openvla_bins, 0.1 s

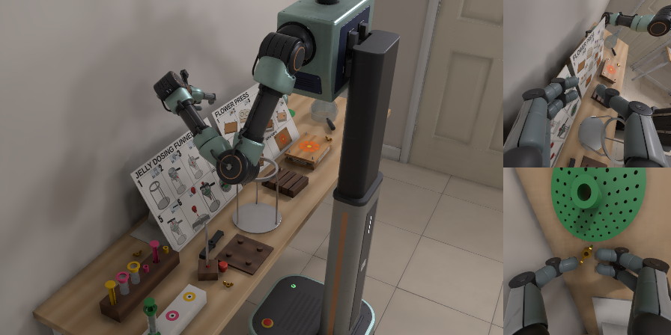R 101 -226 2534, -19 74 65, 75 53 -40, 23, tips 0 -21 129, 12 20 131, -12 20 130. L -155 -211 1820, 34 9 93, 93 -18 -32, 25, tips 0 22 145, 12 -20 146, -12 -21 146. Base. Camera 1229, 1 -83 -56

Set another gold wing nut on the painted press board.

129 127 130 127 134 133 44 128 130 128 128 126 128 128 126 128 128 128 128 128 128 128 52 128 128 128 128 128 128 128 128 128 128 128 128
